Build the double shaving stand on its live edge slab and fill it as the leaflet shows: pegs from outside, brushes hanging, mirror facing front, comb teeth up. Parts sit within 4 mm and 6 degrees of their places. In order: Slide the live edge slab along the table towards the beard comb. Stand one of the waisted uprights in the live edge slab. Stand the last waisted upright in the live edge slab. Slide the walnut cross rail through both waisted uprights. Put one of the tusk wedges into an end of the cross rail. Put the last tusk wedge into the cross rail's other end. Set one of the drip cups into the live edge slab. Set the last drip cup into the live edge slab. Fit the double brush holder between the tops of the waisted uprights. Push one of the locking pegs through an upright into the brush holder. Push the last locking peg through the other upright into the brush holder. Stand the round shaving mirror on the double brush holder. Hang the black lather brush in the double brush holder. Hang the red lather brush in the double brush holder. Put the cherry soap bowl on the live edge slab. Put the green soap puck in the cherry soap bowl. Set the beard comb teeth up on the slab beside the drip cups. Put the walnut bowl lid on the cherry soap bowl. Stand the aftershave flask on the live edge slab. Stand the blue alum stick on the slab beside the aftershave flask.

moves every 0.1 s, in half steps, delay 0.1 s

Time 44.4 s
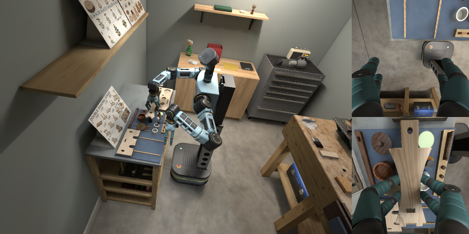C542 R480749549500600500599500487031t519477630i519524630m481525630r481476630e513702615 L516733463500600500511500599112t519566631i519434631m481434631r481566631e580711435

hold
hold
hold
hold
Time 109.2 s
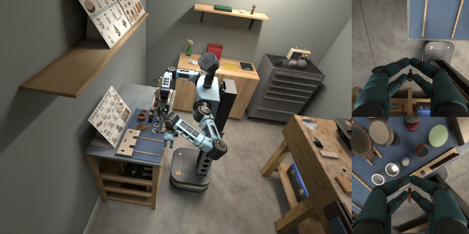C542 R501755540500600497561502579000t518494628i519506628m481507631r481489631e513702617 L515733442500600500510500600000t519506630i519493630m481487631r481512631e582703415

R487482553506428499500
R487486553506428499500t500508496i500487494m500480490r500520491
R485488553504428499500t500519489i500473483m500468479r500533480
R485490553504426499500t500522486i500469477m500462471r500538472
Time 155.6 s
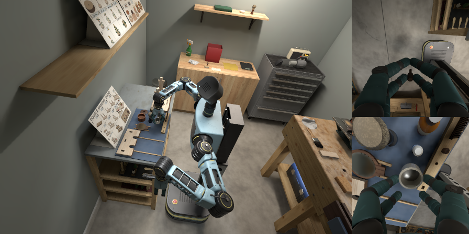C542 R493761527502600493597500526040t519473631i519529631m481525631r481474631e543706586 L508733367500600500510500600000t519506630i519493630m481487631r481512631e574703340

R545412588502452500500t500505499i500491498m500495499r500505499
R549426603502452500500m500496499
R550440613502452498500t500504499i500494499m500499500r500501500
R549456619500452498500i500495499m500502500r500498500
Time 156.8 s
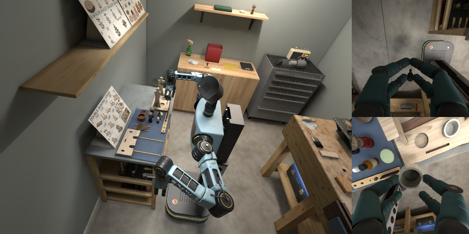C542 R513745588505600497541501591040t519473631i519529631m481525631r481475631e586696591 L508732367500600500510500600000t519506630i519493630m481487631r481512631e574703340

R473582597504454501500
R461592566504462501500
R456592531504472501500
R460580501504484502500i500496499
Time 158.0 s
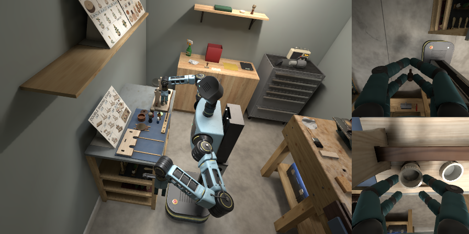C542 R503770602505600500511499599040t519473631i519529631m481525631r481476630e574699593 L508733367500600499510501600000t519506630i519493630m481487631r481512631e574703340

R504508499500500516500
R504510499500502516500
R504510499
R504508501499500506500
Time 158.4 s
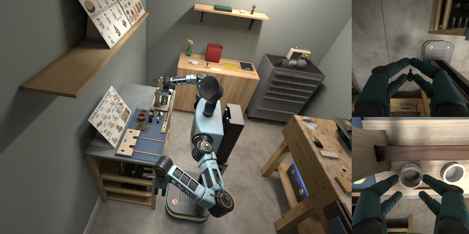C542 R503772602498600500512500599040t519473631i519529631m481525631r481476630e578699593 L508732367500600499510501600000t519506630i519493630m481487631r481512631e574703340

R504504501
R504502499500500500500
R502500498499500496500
R500500500499500492500
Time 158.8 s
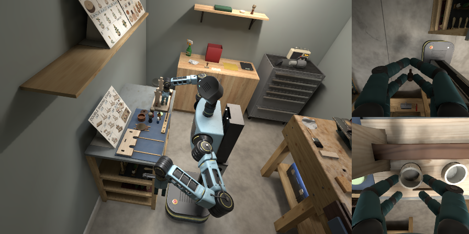C542 R504773602497600500512500599040t519473631i519529631m481525631r481476630e579698593 L508732367500600499510501600000t519506630i519493630m481487631r481512631e574703340

R496500499500500488500
R496502499500500488500
R496506499499500492500
R500510500
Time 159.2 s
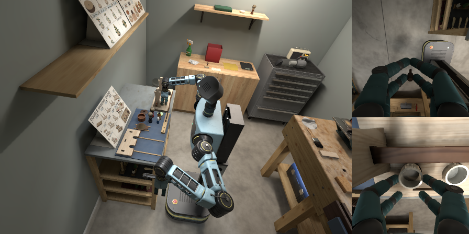C542 R503774602504600499512501599040t519473631i519529631m481525631r481476630e575699593 L508733367500600499510501600000t519506630i519493630m481487631r481512631e574703340

R500512498500500498500
R502512498
R502510500
R502506500
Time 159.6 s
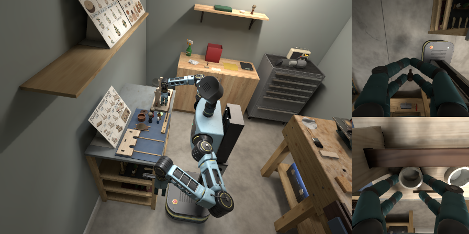C542 R503776602505600499512501599040t519473631i519529631m481525631r481476630e573700593 L508732367500600499510501600000t519506630i519493630m481487631r481512631e574703340

hold
hold
Rt500501500i500498500
Rt500499500i500499500
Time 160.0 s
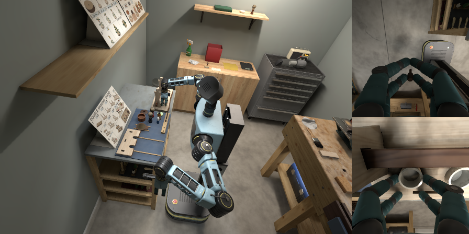C542 R503776602505600499512500599040t519473631i519529631m481525631r481476630e573700593 L508733367500600499510501600000t519506630i519493630m481487631r481512631e574703340

Rt500498500i500502500m500502500r500498500
Rt500496500i500504500m500505500r500495500
Rt500494500i500507500m500508500r500493500
Rt500494500i500504500r500493501
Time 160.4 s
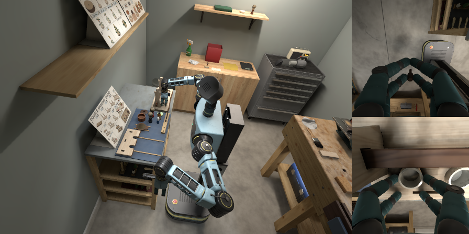C542 R503776602505600499512500599045t519470631i519532631m481527631r481473630e573700593 L508733367500600499510501600000t519506630i519493630m481487631r481512631e574703340

Rt500495500i500501500
Rm500503501
Rt500498499
Rt500501499m500501500r500499500
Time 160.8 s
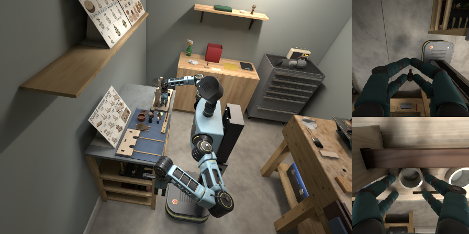C542 R503776602505600499512500599054t519465631i519534631m481533631r481467631e573700593 L508733367500600499510501600000t519506630i519493630m481487631r481512631e574703340

Rt500502500
hold
hold
hold
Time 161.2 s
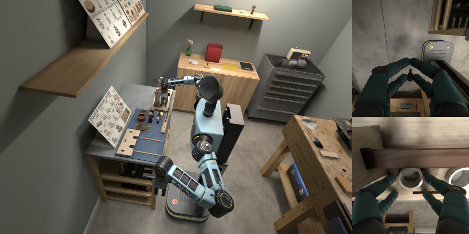C542 R503776602505600499512500599052t519466631i519534631m481533631r481467631e573700593 L508733367500600499510501600000t519506630i519493630m481487631r481512631e574703340

R502474500
R504450501
R513430510
R525422513500502500500t500494500i500506500m500506500r500494500
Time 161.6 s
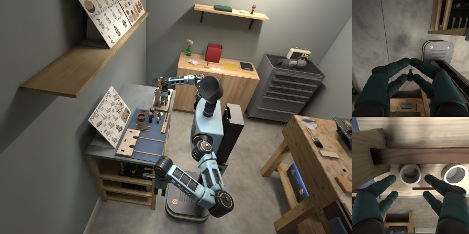C542 R503770603505600499512500599052t519466631i519534631m481533631r481467631e575699593 L508733367500600499510501600000t519506630i519493630m481487631r481512631e574703340

R541414493500516500500t500482500i500517500m500518500r500482500
R553406462500532500500t500471500i500529500m500529500r500471500
R549402430500544500500t500476500i500526500m500527500r500473500e555494495
R534404406500548498500t500485499e531500494
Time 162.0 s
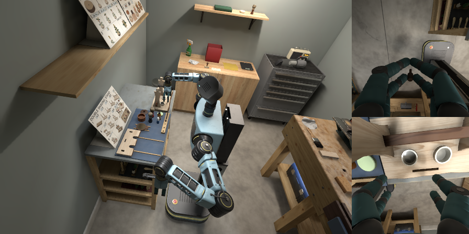C542 R510756600504600499523500597094t519443632i519554632m481554632r481446632e582696592 L508732367500600499510501600000t519506630i519493630m481487631r481512631e574703340

R502414389500552498500
R475428382500552498500
R445446380498552500500i500501500
R426464382498552500500
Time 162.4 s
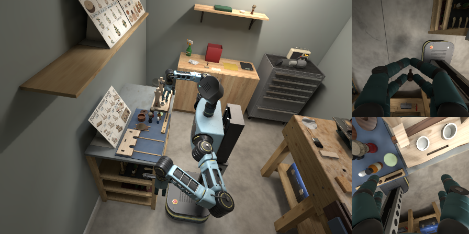C542 R508740578503600499556499583112t519434631i519566631m481566631r481434631e580697592 L508732367500600499510501600000t519506630i519493630m481487631r481512631e574703340

R412482384498552500500
R404496387500552500500
R401506389500552502500
R399514390500552502500
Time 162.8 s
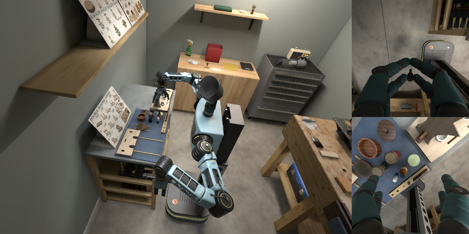C542 R493738561503600499577498564112t519434631i519566631m481566631r481434631e563698592 L508733367500600499510501600000t519506630i519493630m481487631r481512631e574703340

R401524391500552502500e375506454
R403530393501552504500
R407536391501552504500
R411540390501552504500
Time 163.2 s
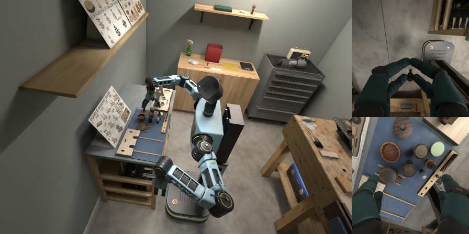C542 R475742542503600499593498536112t519434631i519566631m481566631r481434631e539699585 L508733367500600499510501600000t519506630i519493630m481487631r481512631e574703340

R416544386501552504500
R420548385501550504500
R426552384501548504500
R433556380501542504500
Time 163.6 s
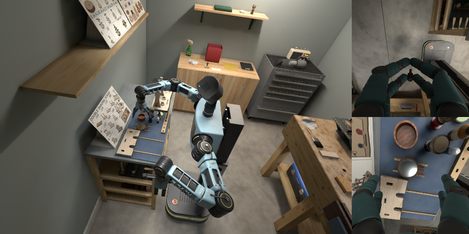C542 R457751519502600500600498501112t519434631i519566631m481566631r481434631e517703565 L508733367500600499510501600000t519506630i519493630m481487631r481512631e575703340

R441558378499530504500
R447558376499516504500
R455558379
R464556385499502504500
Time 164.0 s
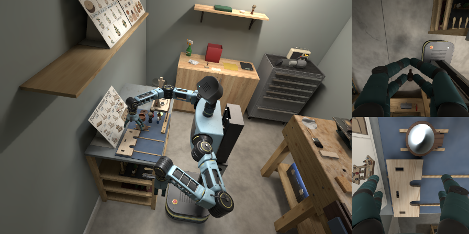C542 R447761497502600500599498488112t519434631i519566631m481566631r481434631e507706544 L508733366500600499510501600000t519506630i519493630m481487631r481512631e575703340

R476548404
R485536428
R493520459
hold
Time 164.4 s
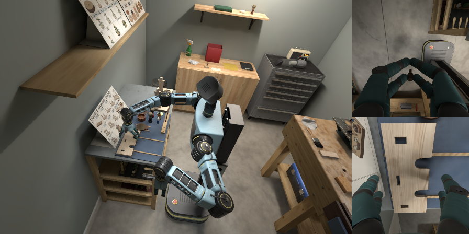C542 R443768483501600500599499487112t519434631i519566631m481566631r481434631e504709528 L508733366500600500510500600000t519506630i519493630m481487631r481512631e575703340

R500502498
hold
hold
hold
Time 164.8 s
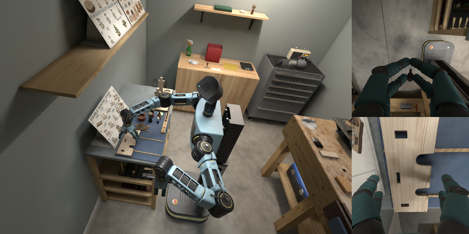C542 R442769482500600500599500487112t519434631i519566631m481566631r481434631e504709528 L508733367500600500510500600000t519506630i519493630m481487631r481512631e575703340

R504500502500500502500
hold
hold
hold
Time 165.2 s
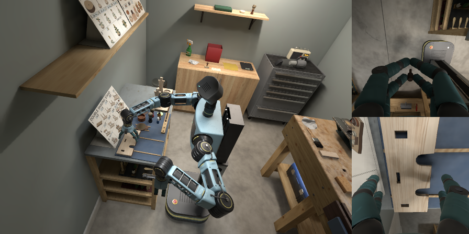C542 R443769482500600500599500487112t519434631i519566631m481566631r481434631e504709529 L508733366500600500510500600000t519506630i519493630m481487631r481512631e575703340

hold
hold
hold
hold
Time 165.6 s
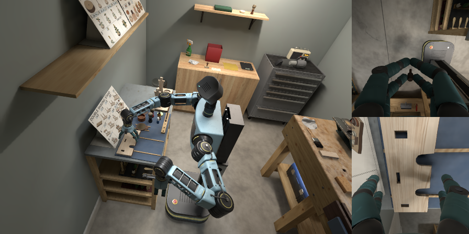C542 R443769482500600500599500487112t519434631i519566631m481566631r481434631e504709528 L508733366500600500510500600000t519506630i519493630m481487631r481512631e575703340

hold
R502514502
R502532502
R502542502502498500500
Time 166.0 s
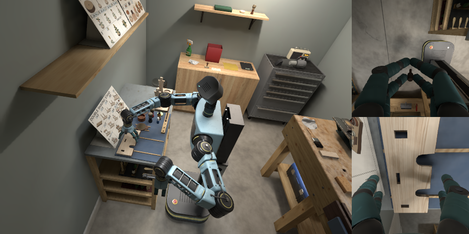C542 R442771482500600500599500487112t519434631i519566631m481566631r481434631e504710528 L508733366500600500510500600000t519506630i519493630m481487631r481512631e575703340

R502542502
R502538502500500500500
R502532502
R504522502
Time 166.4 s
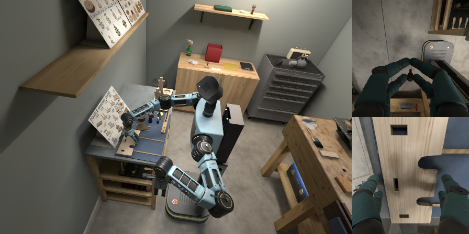C542 R442778482500600500599500488112t519434631i519566631m481566631r481434631e505713526 L508733366500600500510500600000t519506630i519493630m481487631r481512631e575703340

hold
hold
R502498502t500505500i500495500m500495500r500505500
hold
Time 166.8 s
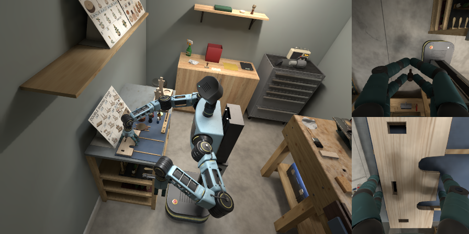C542 R442780482500600500599500488112t519434631i519566631m481566631r481434631e505714526 L508733366500600500510500600000t519506630i519493630m481487631r481512631e575703340

Rt500505500m500495500
Rt500505500i500496500m500496500r500504500
Rt500499500i500496500m500501500r500499500
Rt500501500i500499500m500498500r500501500
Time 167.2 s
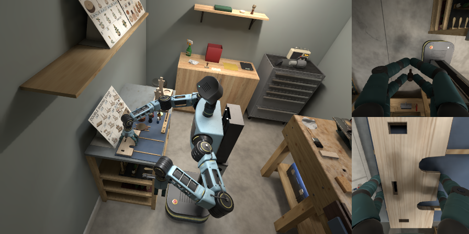C542 R442780482500600500599500488105t519440631i519561631m481562631r481439631e505714526 L508733366500600500510500600000t519506630i519493630m481487631r481512631e575703340

Rt500513503i500483504m500480504r500518504
Rt500526503i500465503m500462503r500537503
R502496502t500534502i500451499m500449499r500550499
R502486502m500450498r500548498
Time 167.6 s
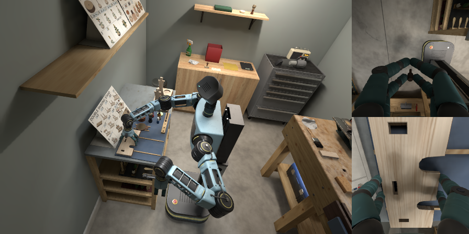C542 R442780482500600500599500488101t519442631i519559632m481560631r481441632e505714526 L508733366500600500510500600000t519506630i519493630m481487631r481512631e575703340

R502474500t500530501i500453499m500452499r500546499
R502466500t500529501i500455499m500454499r500543499
R504466501t500528502i500456500m500455500r500541500
R504474502t500526502i500458501m500457501r500540501
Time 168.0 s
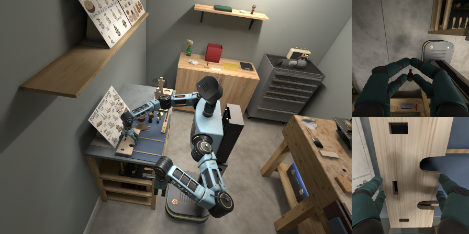C542 R442776482500600500599500488100t519443631i519559632m481560631r481442632e505712526 L508733366500600500510500600000t519506630i519493630m481487631r481512631e575703340

Rt500525502i500460501m500458501r500538501
Rm500459501r500537501
Rt500524502m500460501r500536501
Ri500461501
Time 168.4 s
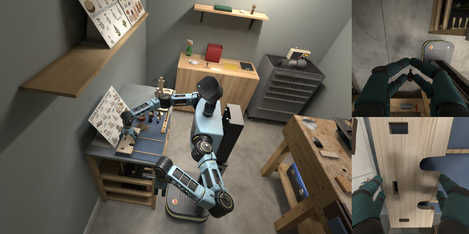C542 R442774482500600500599500488101t519442631i519559632m481560631r481442632e504711527 L508733366500600500510500600000t519506630i519493630m481487631r481512631e575703340

R505496505r500535501
R516482518504498502500m500461501
R532464534509496505500
R551444557515494508500
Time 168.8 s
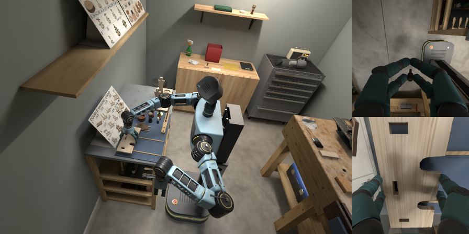C542 R443772484499600502599501488101t519442631i519559632m481560631r481442632e504711529 L508733366500600500510500600000t519506630i519493630m481487631r481512631e575703340

R567434575521492511500
R577430589523492511500
R585434594525492509500
R588436596528496506500
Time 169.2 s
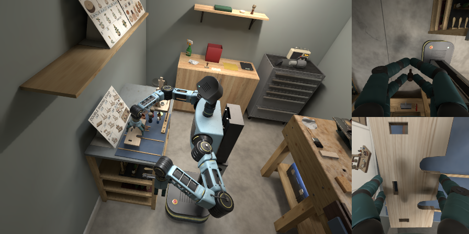C542 R457759499490598515599511494101t519443631i519559632m481560631r481442632e509704551 L508733367500600500510500600000t519506630i519493630m481487631r481512631e575703340

R588440596528498504500
R588442596530500502500e543446570
R588444598530502500500e546424564
R588446600527508495500t500523503i500462502m500462502r500534502e553414559
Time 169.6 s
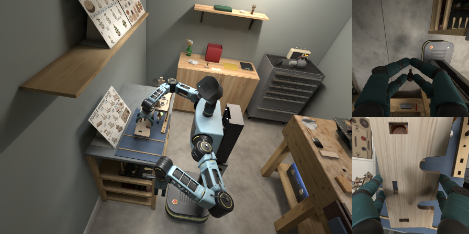C542 R472749516487594532599515498101t519443631i519559632m481560631r481442632e517695565 L508733367500600500510500600000t519506630i519493630m481487631r481512631e574704340

R588446602519514490500e563414557
R587448606508516487500t500523502i500462501m500460501e582442569
R587448606496518485500t500525502i500460501m500459501r500536501e601474579
R585448608484514486500t500526502i500458501m500457501r500537501
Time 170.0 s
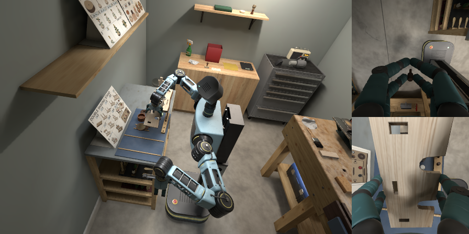C542 R488740534494592538599510490101t519442631i519559632m481560631r481442632e532684578 L508733366500600500510500600000t519506630i519493630m481487631r481512631e575703340

R585448610477510487500
R582450611475506491500
R582452613475502493500
R580452613474500495500
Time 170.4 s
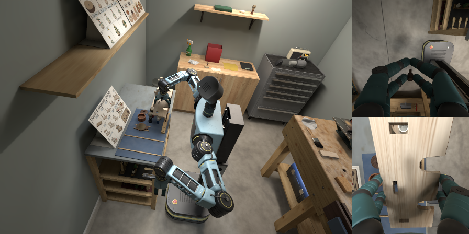C542 R503731553500597523599503485101t519442631i519559632m481560631r481442632e558690591 L508733367500600500510500600000t519506630i519493630m481487631r481512631e574704340

R578452615474498497500
R568456614474496499500
R560460611476494499500e598528494 Le500500498
R546466595480496499500e571508493
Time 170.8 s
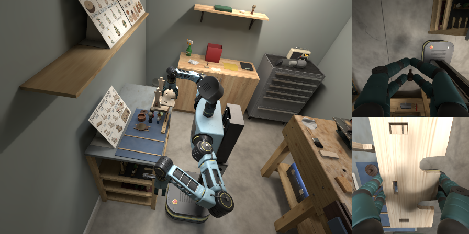C542 R515724573500600506599500488101t519442631i519559632m481560631r481442632e581699592 L508732367500600500510500600000t519506630i519493630m481487631r481512631e574703340

R533474573488496498500e549492492 Le500498500
R519484543494498499500
R508492519
hold
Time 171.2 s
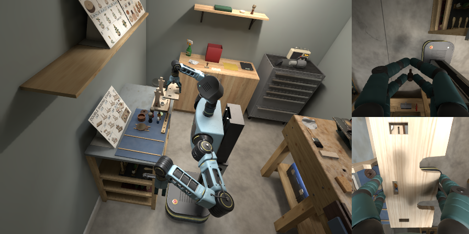C542 R519721582501600500599499490101t519442631i519559632m481560631r481442632e587699591 L508732367500600499510501600000t519506630i519493630m481487631r481512631e574703340

hold
hold
hold
hold
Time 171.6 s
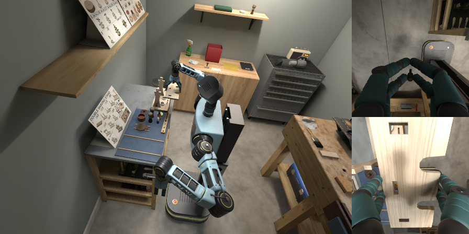C542 R519720582501600500599499490101t519442631i519559632m481560631r481442632e587698591 L508733367500600499510501600000t519506630i519493630m481487631r481512631e574703340

R502498498
R501498496
hold
hold
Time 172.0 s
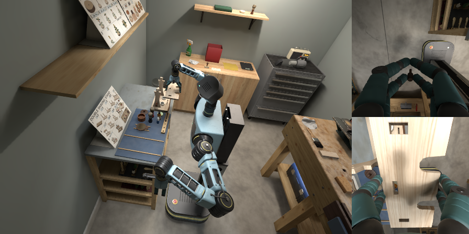C542 R519720582501600500599499489101t519442631i519559632m481560631r481442632e587698591 L508732367500600499510501600000t519506630i519493630m481487631r481512631e574703340

hold
R495500507488504500500
R482500514473510503500
R453496518460514515500
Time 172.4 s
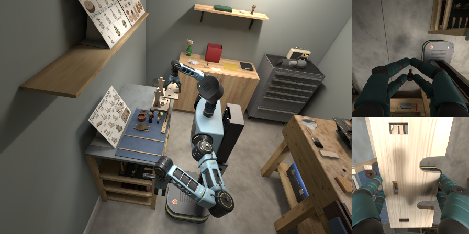C542 R518721583500600493599499487101t519442631i519559632m481560631r481442632e586698591 L508733367500600499510501600000t519506630i519493630m481487631r481512631e574703340

R423490518452518526500
R398482521451518538500
R384474523452518542500
R377466529460516543500
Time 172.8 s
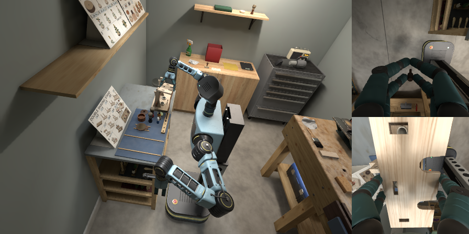C542 R504719586483593468597509477101t519442631i519559632m481560631r481442632e583698592 L508732367500600499510501600000t519506630i519493630m481487631r481512631e574703340

R375460532469514540500
R377458535485506536500
R381454533502500533500
R400438523525488525500
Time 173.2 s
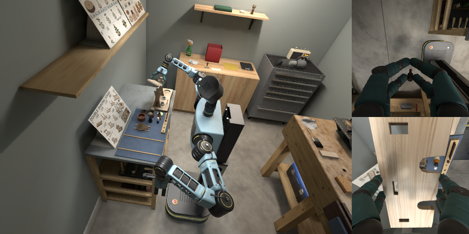C542 R481712592462581455591526469101t519442631i519559632m481560631r481442632e572695593 L508732367500600499510501600000t519506630i519493630m481487631r481512631e574703340

R428426511546478518500
R468430496560472508500
R504452488563472496500
R536496505557480479500
